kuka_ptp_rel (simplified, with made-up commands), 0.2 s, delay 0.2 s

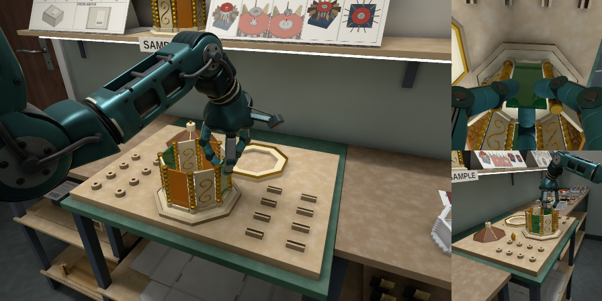R joints 43 -1 110 -2 -70 -169, 350 -235 927, 6 7 -100, -62 78 1, 18, tips 0 -17 152, 15 9 152, -15 8 153. Torso joints 811. Base. Camera -156 -240 1242, 87 1 -49, 0 -100 -1

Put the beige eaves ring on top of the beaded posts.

PTP_REL {A1 0.00, A2 0.12, A3 0.63, A4 0.01, A5 -0.74, A6 -0.03}
GRIP(17.3)
